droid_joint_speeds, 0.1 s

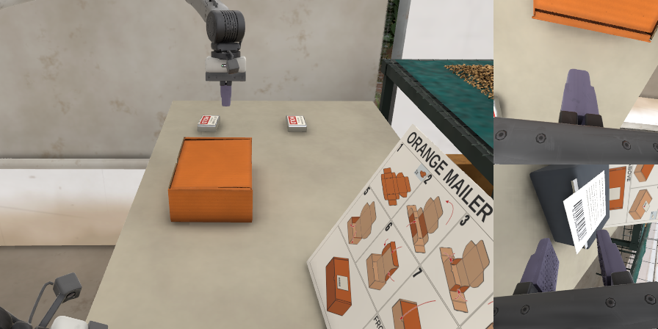R joints 45 75 -115 94 -86 -38 72, 370 -474 97, 83 26 -50, 48 14 87, 45. L joints 39 63 -75 120 58 -67 -26, 355 281 157, 2 -14 -99, -99 -12 0, 0. Torso joints 522. Base. Camera 527 -799 539, -10 88 -46, 99 11 1

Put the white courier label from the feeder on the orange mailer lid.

[0.04, -0.20, 0.12, -0.14, 0.17, 0.14, -0.08, 0.52, 0.00, 0.02, 0.00, 0.00, 0.01, 0.01, -0.02, 1.00, 0.001, 0.000, 0.000, 0.00]
